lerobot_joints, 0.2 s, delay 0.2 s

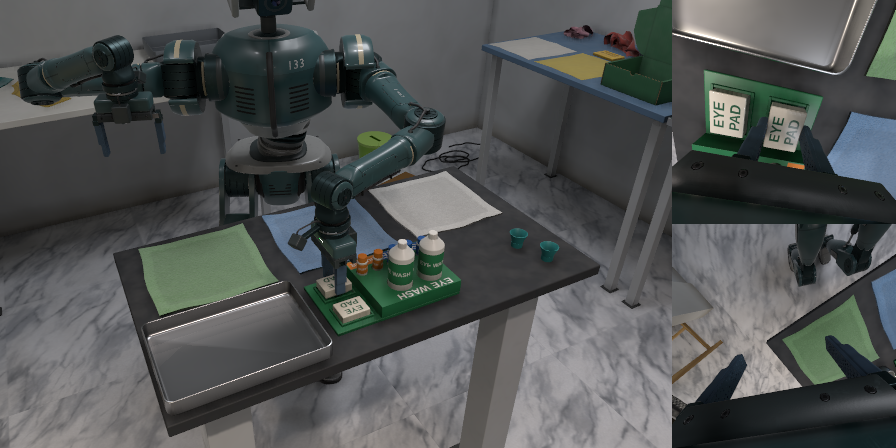R joints 103 79 -72 132 -66 110 -122, 289 -301 1025, 0 1 -100, 0 100 1, 110. L joints 83 21 -88 71 -96 88 -19, 554 113 837, 0 1 -100, -93 -37 0, 44. Torso joints 324. Base. Camera 1494 45 1575, -84 6 -54, 8 100 -1
{"right_j1.pos": 102.6, "right_j2.pos": 78.7, "right_j3.pos": -72.2, "right_j4.pos": 131.9, "right_j5.pos": -66.4, "right_j6.pos": 109.9, "right_j7.pos": -122.0, "right_grip.pos": 100, "left_j1.pos": 82.8, "left_j2.pos": 21.5, "left_j3.pos": -88.1, "left_j4.pos": 70.6, "left_j5.pos": -96.4, "left_j6.pos": 87.6, "left_j7.pos": -19.5, "left_grip.pos": 40, "t1.pos": 324.0, "forward.pos": 0.0, "left.pos": 0.0, "turn_left.pos": 0.0}

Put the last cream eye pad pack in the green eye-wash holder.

{"right_j1.pos": 102.6, "right_j2.pos": 78.7, "right_j3.pos": -72.2, "right_j4.pos": 131.9, "right_j5.pos": -66.4, "right_j6.pos": 109.9, "right_j7.pos": -122.0, "right_grip.pos": 100, "left_j1.pos": 82.2, "left_j2.pos": 21.4, "left_j3.pos": -88.4, "left_j4.pos": 70.3, "left_j5.pos": -96.7, "left_j6.pos": 86.9, "left_j7.pos": -19.5, "left_grip.pos": 36, "t1.pos": 324.0, "forward.pos": 0.0, "left.pos": 0.0, "turn_left.pos": 0.0}
